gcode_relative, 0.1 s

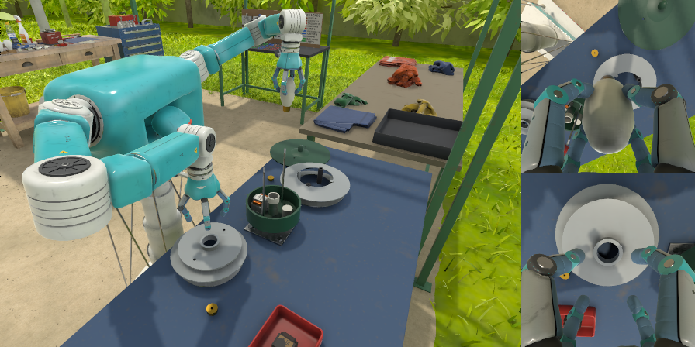R 317 -196 176, 1 0 -100, 84 54 1, 71, tips 0 -42 123, 42 0 123, 0 42 123, -43 0 123. L 401 299 373, 0 0 -100, 4 100 0, 45, tips 0 29 122, 29 0 122, 0 -29 122, -29 0 122. Base. Camera 629 -704 679, -26 80 -54, 95 31 1

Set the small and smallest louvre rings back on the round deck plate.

T1 G91 G1 X1.0 Y-1.0 Z-9.9 A0.0 B0.0 C0.0 S71.4
T2 G91 G1 X0.0 Y0.0 Z0.0 A0.0 B0.0 C0.0 S29.7
